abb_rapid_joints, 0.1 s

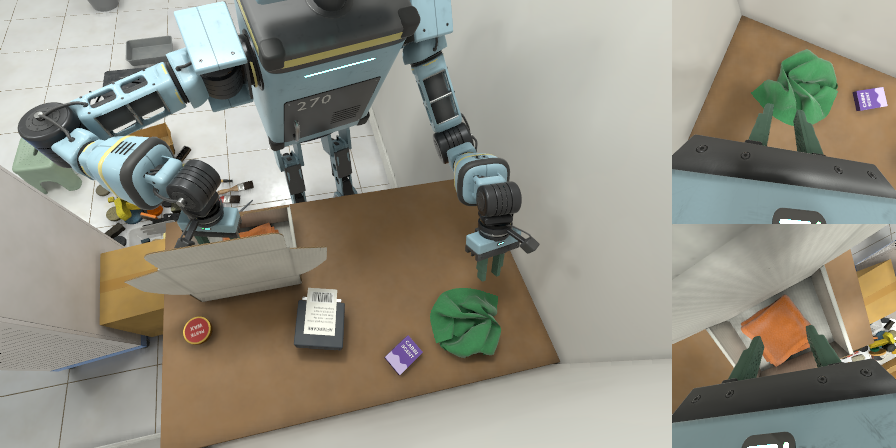R joints 87 84 -67 134 81 -91 74, 354 -382 196, 15 -8 -99, -43 -90 1, 60. L joints 60 12 -23 89 16 -92 18, 647 194 148, 56 -3 -83, -7 -100 -1, 30. Torso joints 474. Base. Camera 694 -274 901, -38 20 -90, 39 92 4
T_ROB_R: MoveAbsJ [87.3,83.8,-67.3,134.0,80.8,-91.3,74.5], vmax, fine, tool0;
T_ROB_R: g_MoveTo 59.9;
T_ROB_L: MoveAbsJ [60.4,11.8,-22.7,88.5,15.9,-91.5,18.1], vmax, fine, tool0;
T_ROB_L: g_MoveTo 29.9;
Set_torso [473.7];
Set_base [0.0,0.0,0.0];

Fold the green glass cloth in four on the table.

T_ROB_R: MoveAbsJ [87.3,83.7,-67.4,133.8,80.8,-91.4,74.5], vmax, fine, tool0;
T_ROB_L: MoveAbsJ [60.9,11.5,-22.7,85.1,15.7,-90.0,18.1], vmax, fine, tool0;
